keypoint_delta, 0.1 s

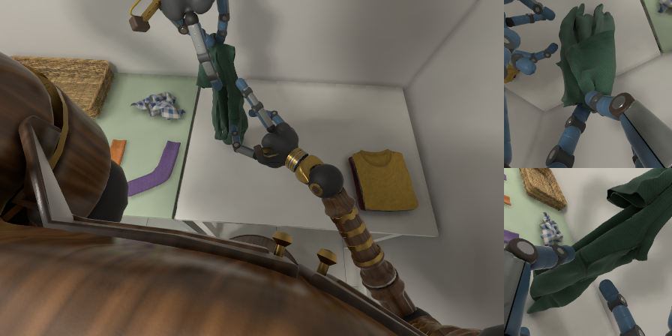R -22 566 398, -69 15 70, 71 0 70, 54, tips 0 -37 179, 146 0 158, 0 36 179, -146 0 158. L -87 362 479, 21 96 20, -97 23 -6, 0, tips 0 8 180, 115 0 177, -4 -11 183, -115 0 177. Base. Camera 870, 0 91 41, 100 0 0

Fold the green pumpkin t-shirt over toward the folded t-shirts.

R488500511497500496503500502t500500500i500500500m500500500r500500500 L500500500t500472481i500500500m504543469r499500500 B500500500
